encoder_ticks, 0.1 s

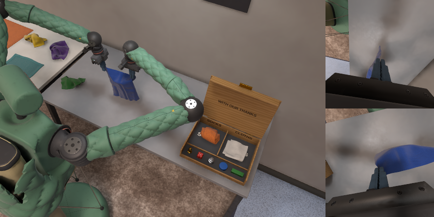R joints 107 50 -95 117 -77 92 67, 672 -193 1090, 0 0 -100, 1 100 0, 2. L joints 127 29 -120 115 -60 59 -20, 660 -2 1082, 0 -18 -98, 100 0 0, 2. Torso joints 624. Base. Camera -353 -814 2258, 58 23 -78, 42 -91 4
3260,2620,968,3381,1168,3096,2811,2,3496,2377,680,3353,1362,2721,1825,2,624,0,0,2048

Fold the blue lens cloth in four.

3260,2620,968,3380,1168,3096,2811,0,3496,2377,680,3352,1362,2721,1825,0,624,0,0,2048
